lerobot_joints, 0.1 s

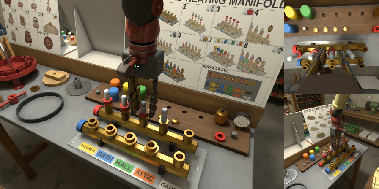R joints 29 13 40 96 0 32 -14, 476 -249 970, 0 0 -100, -26 -96 0, 40. Torso joints 325. Base. Camera 86 -332 1322, 78 17 -60, 21 -98 -2
{"j1.pos": 29.3, "j2.pos": 12.8, "j3.pos": 39.6, "j4.pos": 95.5, "j5.pos": 0.0, "j6.pos": 31.9, "j7.pos": -14.1, "grip.pos": 30, "t1.pos": 324.9, "forward.pos": 0.0, "left.pos": 0.0, "turn_left.pos": 0.0}

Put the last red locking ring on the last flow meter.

{"j1.pos": 29.4, "j2.pos": 11.8, "j3.pos": 39.0, "j4.pos": 95.9, "j5.pos": 0.0, "j6.pos": 33.0, "j7.pos": -14.2, "grip.pos": 30, "t1.pos": 325.0, "forward.pos": 0.0, "left.pos": 0.0, "turn_left.pos": 0.0}
